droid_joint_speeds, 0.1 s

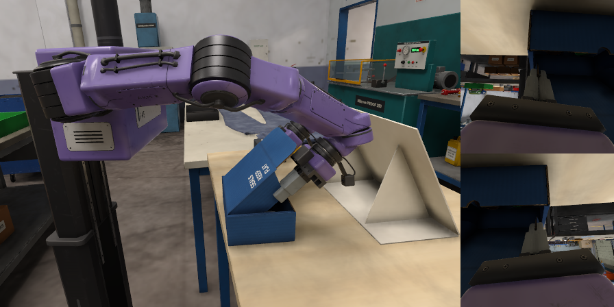R joints 98 16 53 62 9 -136 -110, 463 -162 115, -73 -10 -67, 24 -97 -11, 3. L joints 93 12 65 65 4 -120 -94, 434 36 115, -73 -11 -68, 5 -99 10, 6. Torso joints 830. Base. Camera 397 -769 413, -7 95 -31, 100 6 -4

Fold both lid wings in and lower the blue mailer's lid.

[0.00, -0.01, 0.00, 0.00, 0.00, 0.00, 0.00, 0.95, 0.01, 0.00, -0.01, 0.01, 0.01, 0.01, -0.01, 0.94, 0.000, 0.000, 0.000, 0.00]
